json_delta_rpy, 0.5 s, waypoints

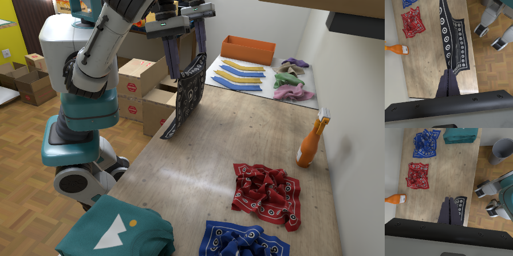R 313 -212 1136, 11 -34 -93, -75 59 -31, 2. L 497 21 1136, 11 -35 -93, -74 59 -31, 1. Base. Camera 95 -926 1466, 31 75 -58, 94 -33 9

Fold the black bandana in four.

{"right": {"position": {"x": 47.0, "y": -37.5, "z": -51.9}, "rotation": {"roll": 0.8, "pitch": 1.0, "yaw": 0.1}, "grip": 0.00}, "left": {"position": {"x": 46.9, "y": -37.9, "z": -51.8}, "rotation": {"roll": 1.0, "pitch": 1.2, "yaw": -0.1}}}
